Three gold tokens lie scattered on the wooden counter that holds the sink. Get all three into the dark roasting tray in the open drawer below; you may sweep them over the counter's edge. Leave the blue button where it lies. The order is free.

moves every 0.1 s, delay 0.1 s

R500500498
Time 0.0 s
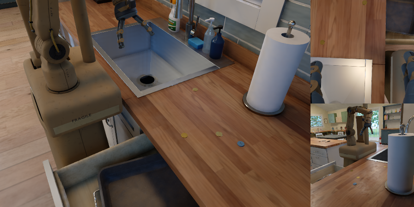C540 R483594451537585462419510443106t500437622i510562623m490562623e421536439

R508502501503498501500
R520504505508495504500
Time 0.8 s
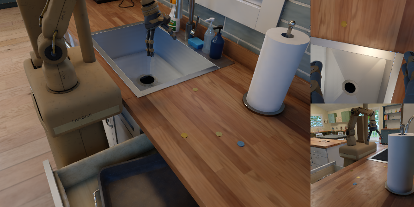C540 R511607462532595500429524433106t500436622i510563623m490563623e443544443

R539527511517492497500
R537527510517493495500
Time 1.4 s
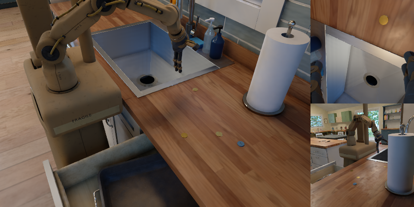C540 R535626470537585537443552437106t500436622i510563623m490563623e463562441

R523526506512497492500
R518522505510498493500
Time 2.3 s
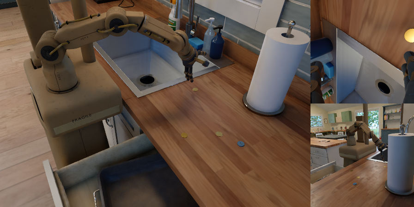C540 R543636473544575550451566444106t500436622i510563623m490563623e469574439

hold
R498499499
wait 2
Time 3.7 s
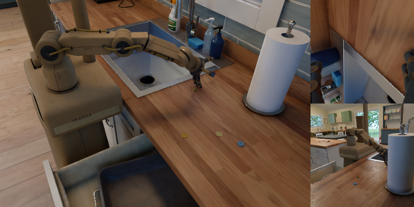C540 R553644474552564556456577453106t500436622i510562623m490562623e472592437

hold
Ri500503499m500503499
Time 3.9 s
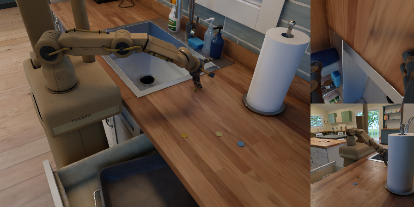C540 R553644473552565556456576453106t500436622i510560624m490560624e472592437

Ri500504498m500504498
R499503500i500505498m500505498
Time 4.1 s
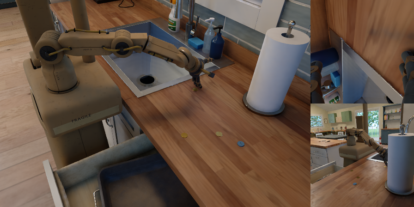C540 R553645473552565555456576453106t500436622i510560624m490560624e472592438

R495503495499499501500
R490503488497499504500i500506498m500507498
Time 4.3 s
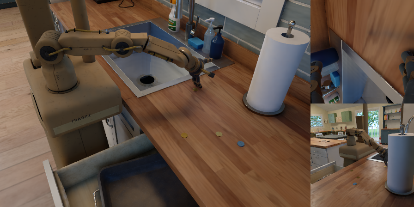C540 R552645473552565555456576452106t500436622i510559624m490559624e472591437

R483504478494498506500i500508497m500508497
R478505469492497508500i500509497m500509497
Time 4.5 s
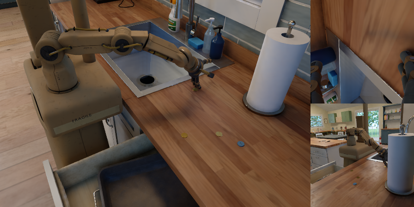C540 R550645470549569553454572449106t500436622i510558625m490558625e472586436

R476506466492497508500i500510496m500510496
R476506465492497507500m500510496
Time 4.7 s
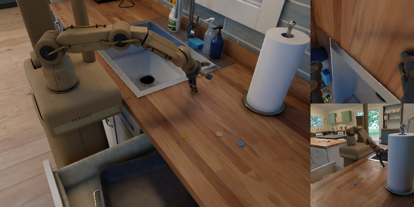C540 R545646463544575550451566444106t500436622i510559625m490559625e471581433

R475506464493497506500i500510495m500511495
R475506463494496505500i500510495
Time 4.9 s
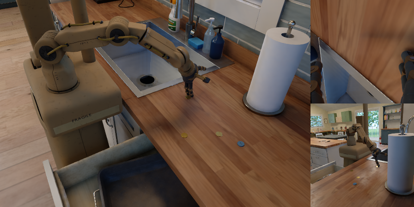C540 R540647456539580546449560439106t500436622i510561624m490560625e469576430

R475506462495496504500m500511494
R475505461497496504500i500508496
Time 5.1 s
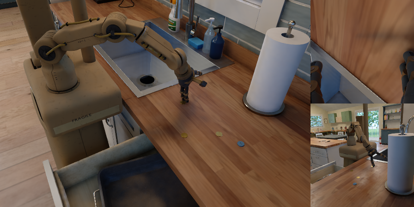C540 R534647448535583544449556435106t500436622i510563623m490561624e468572426

R475505461498496503500m500511494
R476505461498496502500
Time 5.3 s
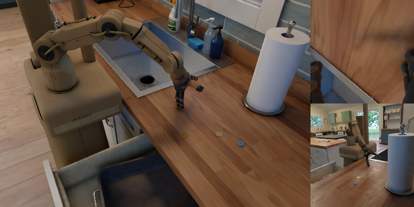C540 R529647440532585543449553432106t500436622i510564622m490564622e466570422

R476504460498496502500i500506497
R477504459499496501500m500506497
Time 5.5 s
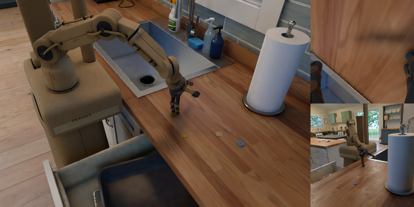C540 R524648431530586542451551430106t500436622i510564622m490566621e464568418

R478504459499496501500i500505498m500504498
R478504459499497501500i500504499m500503499
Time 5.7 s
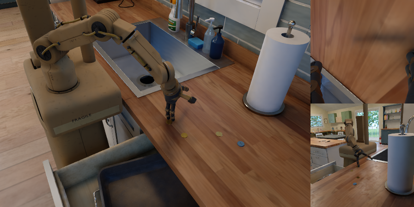C540 R519648423528586542452550428106t500436622i510565622m490567621e462568413

R478503459500497500500
R479503458500497500500i500504498m500501500
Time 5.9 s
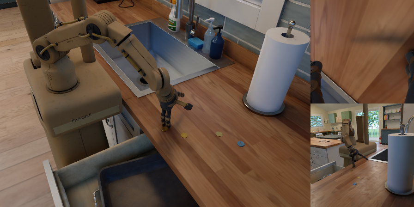C540 R514648414527587541453549426106t500436622i510563623m490568621e460568408

R480504457500498501500m500500501
R482502460500500501500m500499501
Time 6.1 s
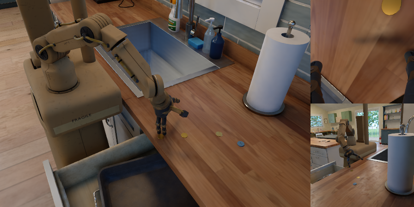C540 R510648405526587541455549425106t500436622i510563623m490566621e458569403

R490494472500504500500i500504498
R501485486501507499500m500499500
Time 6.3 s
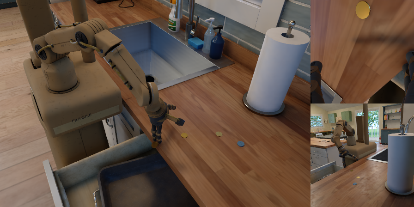C540 R507648397526588541454548426106t500436622i510566622m490566622e456569401

R516483500502511499500i500497501m500497501
R530485510502514499500i500496502
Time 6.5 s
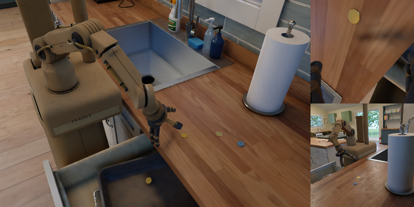C540 R509644395529587540449549430106t500436622i510567621m490565622e456568401

R536490514502515498500
R536494515503515497500
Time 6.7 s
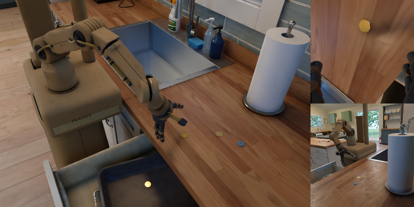C540 R516641398534586538442551436106t500436622i510564622m490564623e458569404

R529497511503512497500
R521499507502508497500
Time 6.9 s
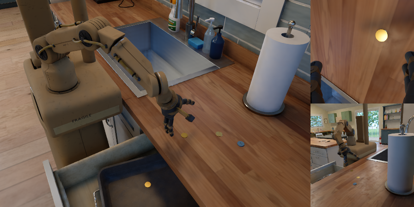C540 R524640402539585536436553444106t500436622i510563623m490563623e460570406

R511500504501505498500
hold
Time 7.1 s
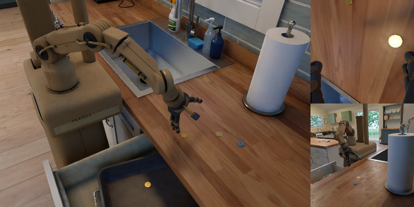C540 R528640403542584534434555448106t500436622i510563623m490563623e461571407

hold
hold
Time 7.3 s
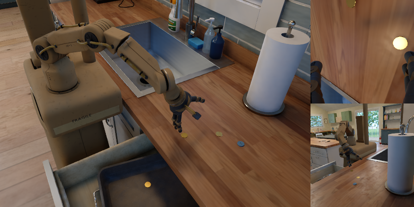C540 R529640403543584534434555449106t500436622i510563623m490563623e461571407

R511502501501503499500
R522505504502506497500
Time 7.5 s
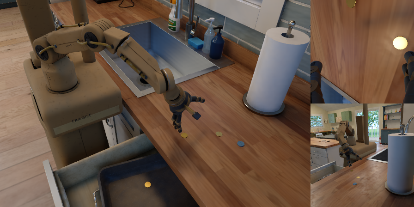C540 R529640403543583534434555449106t500436622i510563623m490563623e462573407

R523509505502506496500
R520511504502504497500
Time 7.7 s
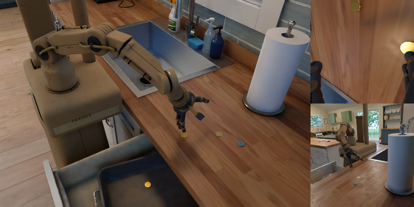C540 R535642404547582533433557453106t500436622i510563623m490563623e464577408

R512513502501502498500
R502513499
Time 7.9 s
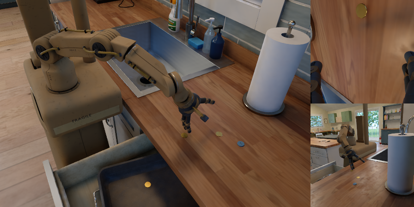C540 R539645405549581533433559456106t500436622i510563623m490563623e466582408

R493508495499501500500
R486504490498501502500
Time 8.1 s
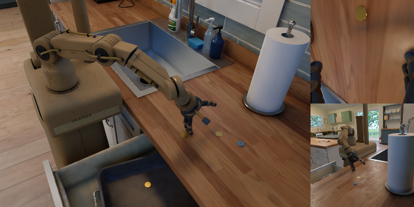C540 R539647405549581533433559456106t500436622i510561624m490561624e465582408

R478504482499500503500
R471504474498500503500m500505498
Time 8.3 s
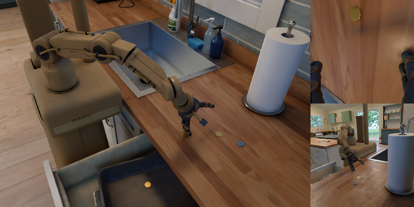C540 R535647403548582531431557455106t500436622i510559625m490559625e464579406

R468504471498500503500i500506498m500506498
R467504471499500503500i500507497m500508497
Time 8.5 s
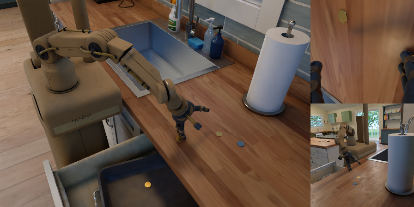C540 R529648397546584529430555454106t500436622i510558625m490558625e461575403

R467504471499500503500i500508497
R469502473499500502500i500508497m500509496
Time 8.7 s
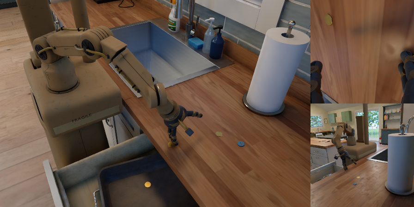C540 R522648391544585529429553454106t500436622i510559625m490558625e458573400

R481494478500502500500i500508497m500509496
R497485486501504499500i500507497m500508496
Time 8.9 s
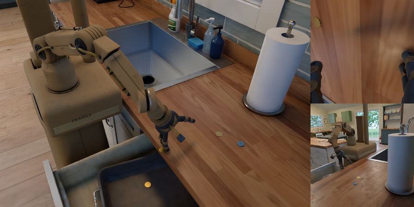C540 R516647385544586528428552454106t500436622i510563623m490563623e455571398

R517483499502507497500i500499500m500499500
R533486510502509495500i500497501m500497502
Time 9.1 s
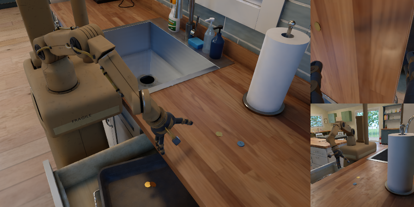C540 R517644383546585527427553458106t500436622i510567622m490567621e455571399

R539489515503509494500i500496501m500496502
R540490515504509493500i500498501
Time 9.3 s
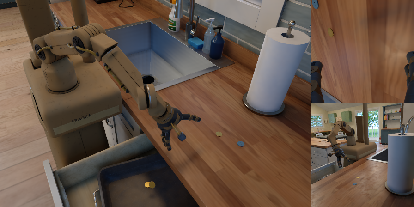C540 R526641386551582525426557464106t500436622i510564622m490565622e458573401

R539491514504508491500
R538493514504508489500
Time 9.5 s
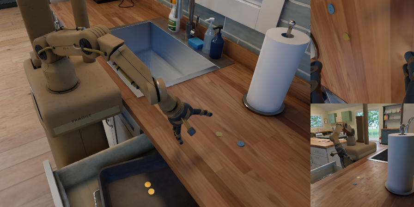C540 R535639389557579524427561470106t500436622i510563623m490563623e461576403

R537496514504508487500
R534498514504507487500
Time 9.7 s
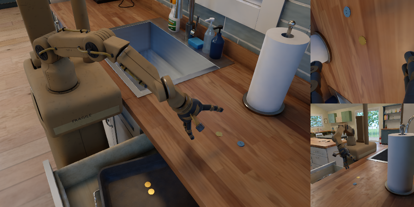C540 R543638393564573522431568476106t500436622i510563623m490563623e463579405

R526499511503505489500
R516499506502504492500
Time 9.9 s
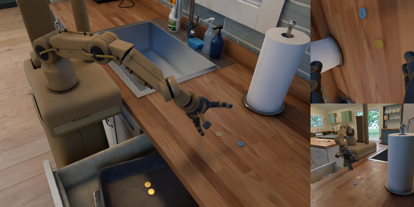C540 R551637396571567521436575482106t500436622i510563623m490563623e465583407

R507499502501502495500
R502499500
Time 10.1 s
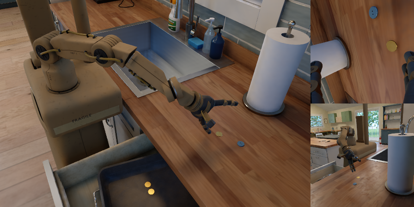C540 R554637397575563520439578484106t500436622i510563623m490563623e465584408

hold
hold
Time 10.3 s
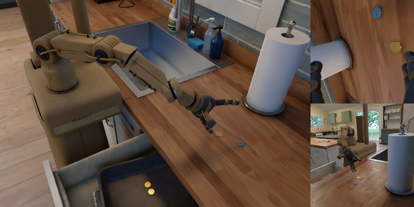C540 R554637397576562520440578484106t500436622i510563623m490563623e466584408

R509501501501503495500
R519501503503506490500
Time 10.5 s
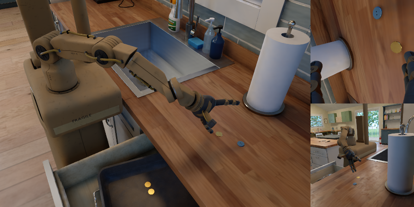C540 R555637397577561520441579485106t500436622i510563623m490563623e466585408

R519503504503505488500
R516505503502504488500
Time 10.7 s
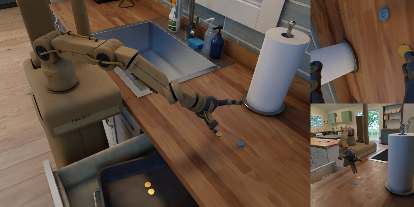C540 R560637398582554518447584489106t500436622i510563623m490563623e467590409

R514507502502504488500
R512508502502504488500
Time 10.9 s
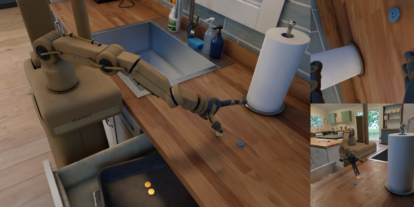C540 R563638399587546516454589492106t500436622i510563623m490563623e467596410

R506510501501503491500
R499511500
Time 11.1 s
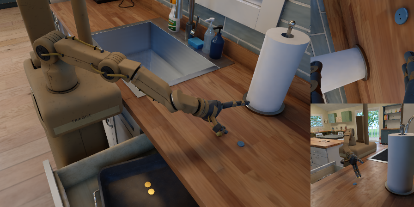C540 R566640399591539514462592494106t500436622i510563623m490563623e467603411

R493507498500498502500
R488504497499495507500
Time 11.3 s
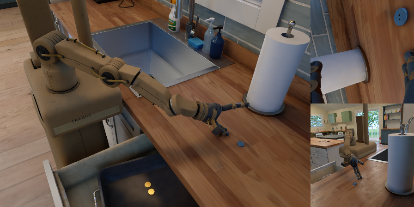C540 R565642399592538514463593494106t500436622i510561624m490561624e467603410

R485503496498494510500
R482502495498493511500i500505498m500505498
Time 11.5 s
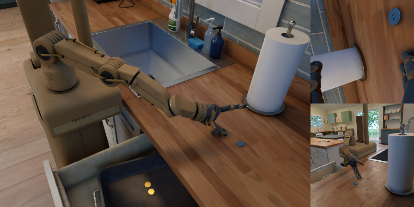C540 R563643399588543517458590491106t500436622i510559625m490559625e467599409

R480503494498493511500i500506497
R478503493497492512500i500507497m500506497
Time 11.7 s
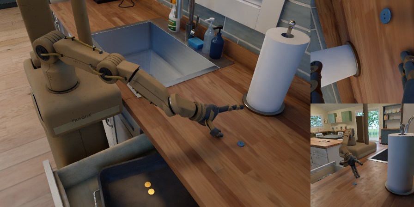C540 R559643398584551521451586488106t500436622i510558625m490559625e466596407

R475504491496492513500m500508497
R472504489496491513500i500508497
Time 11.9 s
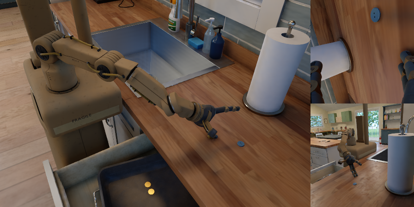C540 R554644396577558525444581482106t500436622i510559624m490559624e465593405

R469505486495491513500i500509496m500509497
R467506484495491512500i500509496m500509496
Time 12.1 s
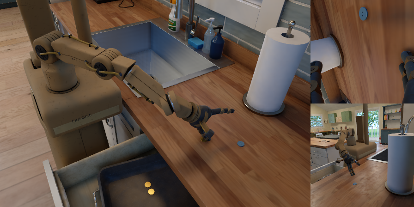C540 R548645394570566527439575476106t500436622i510559624m490559624e464591403

R466506482496492511500i500509496m500510496
R465506480496494510500i500510496m500511495
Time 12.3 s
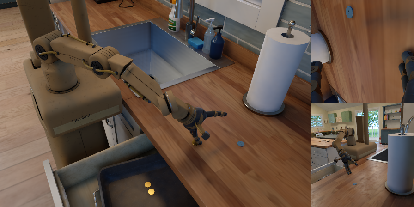C540 R541646390562573529434569469106t500436622i510560624m490559625e462588401

R466506478496496509500m500511495
R466506477496497508500i500510496m500511495
